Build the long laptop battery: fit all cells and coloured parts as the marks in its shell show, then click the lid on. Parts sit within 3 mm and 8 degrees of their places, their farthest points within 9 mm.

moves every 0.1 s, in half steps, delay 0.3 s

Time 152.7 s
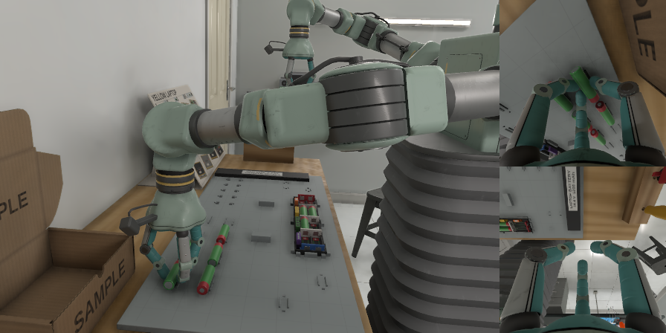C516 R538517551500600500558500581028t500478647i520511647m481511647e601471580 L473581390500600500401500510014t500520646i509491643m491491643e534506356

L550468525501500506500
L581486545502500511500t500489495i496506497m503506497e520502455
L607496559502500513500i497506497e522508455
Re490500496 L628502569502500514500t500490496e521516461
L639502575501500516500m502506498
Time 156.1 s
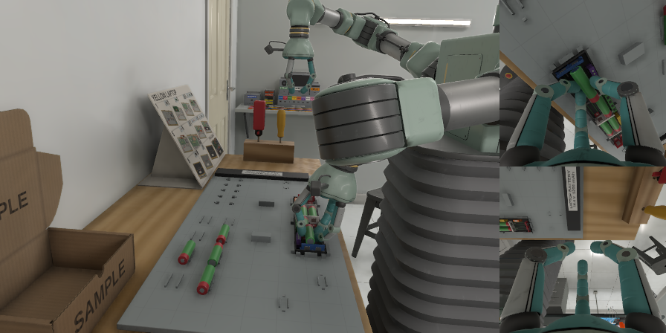C516 R538517551500600500558500581028t500478647i520511647m481511647e600471580 L536580426472596503405472509013t500521647i508491643m493492643e533512358

Li513496503m487496503
Li506498501m494498501
hold
Li503499501
L501492496m497499501
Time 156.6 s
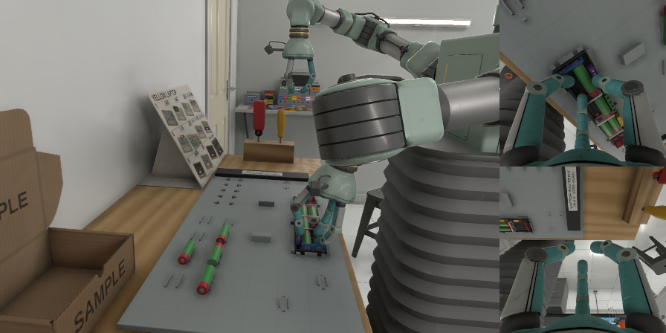C516 R538517551500600500558500581028t500478647i520511647m481511647e600471580 L536580426472596503405472509034t500526647i521487646m479487646e533512358

L501482496i503499501
L501468496i503499501
L498454498i501500500m501500500
L489454494500500498500i499500500m501500500
L470464489501500494500
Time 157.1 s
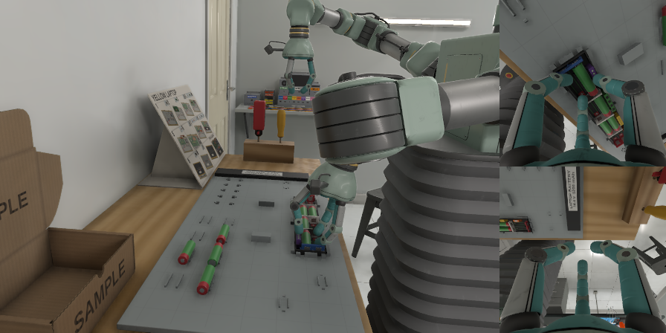C516 R538517551500600500558500581028t500478647i520511647m481511647e600471580 L536578426472596503405472509038t500527647i524487647m476486647e533510358

L443480478500500490500
L414490469498500486500
L391494463497500481500
L377496458498500479500
L374500455498500479500
